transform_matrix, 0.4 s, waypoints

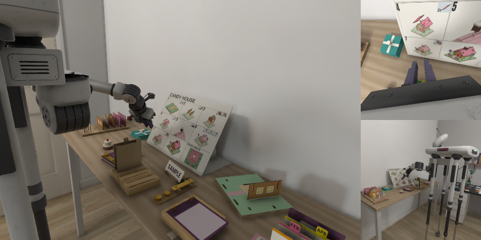R 604 269 964, 50 36 -79, 53 -85 -5, 17. Base. Camera 210 -676 1301, 50 82 -29, 86 -51 4
matrix: 0.685 0.531 0.498 0.604 0.391 -0.845 0.364 0.269 0.615 -0.054 -0.787 0.964; gripper: 0.017
base: 0.000 0.000 0.000

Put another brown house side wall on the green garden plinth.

matrix: 0.514 0.771 0.376 0.553 0.568 -0.634 0.524 0.410 0.643 -0.056 -0.764 0.958
